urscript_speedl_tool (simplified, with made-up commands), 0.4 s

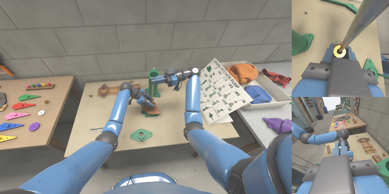R 43 459 491, -98 16 -11, -11 0 99, 7. L 42 668 491, 71 70 2, 2 1 -100, 41. Base. Camera 786, 0 78 63, 100 0 0

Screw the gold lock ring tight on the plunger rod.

right: speedl(in_tool([0.000, 0.000, 0.000, 0.00, 0.00, 0.00]), a=5)
right: rq_move(255)
left: speedl(in_tool([-0.001, 0.001, -0.001, -0.26, -0.01, 0.24]), a=5)
left: rq_move(158)
set_base([0.000, 0.000, 0.000])
